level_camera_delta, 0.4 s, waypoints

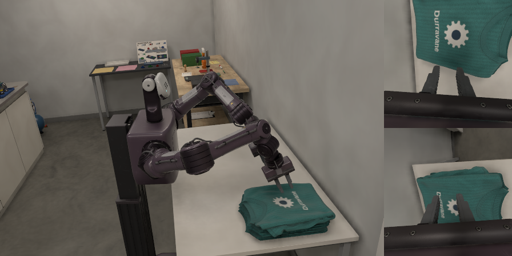R 314 777 1081, 37 93 4, -92 37 -9, 30. L 294 777 1277, 37 93 4, -92 37 -9, 30. Base. Camera 1048, -3 41 91, 100 7 0

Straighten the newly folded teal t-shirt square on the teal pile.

R478554431555511504500 L500500500 B500500500
